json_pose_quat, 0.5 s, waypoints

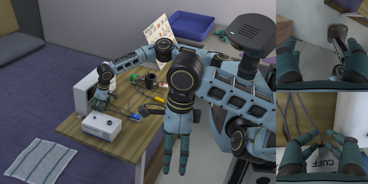R 623 -246 51, 12 4 -99, 38 92 8, 17, tips 18 -16 131, 19 17 131, -19 18 131, -19 -17 131. L 323 348 437, 0 0 -100, 0 -100 0, 112, tips 19 66 131, 19 -66 131, -19 -66 131, -19 66 131. Base. Camera 404 812 932, 2 -81 -58, -100 -6 4
{"right": {"position": [0.623, -0.246, 0.051], "rotation": [0.054, 0.195, 0.979, 0.032], "gripper": 0.017, "thumb": [0.018, -0.016, 0.131], "index": [0.019, 0.017, 0.131], "middle": [-0.019, 0.018, 0.131], "ring": [-0.019, -0.017, 0.131]}, "left": {"position": [0.323, 0.348, 0.437], "rotation": [0.000, 1.000, 0.000, -0.001], "gripper": 0.112, "thumb": [0.019, 0.066, 0.131], "index": [0.019, -0.066, 0.131], "middle": [-0.019, -0.066, 0.131], "ring": [-0.019, 0.066, 0.131]}, "base": [0.000, 0.000, 0.000]}

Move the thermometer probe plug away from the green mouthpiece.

{"right": {"position": [0.582, -0.301, 0.095], "rotation": [0.028, 0.196, 0.980, 0.016], "gripper": 0.019, "thumb": [0.018, -0.017, 0.131], "index": [0.019, 0.018, 0.131], "middle": [-0.019, 0.017, 0.131], "ring": [-0.019, -0.018, 0.131]}, "left": {"position": [0.321, 0.350, 0.436]}}
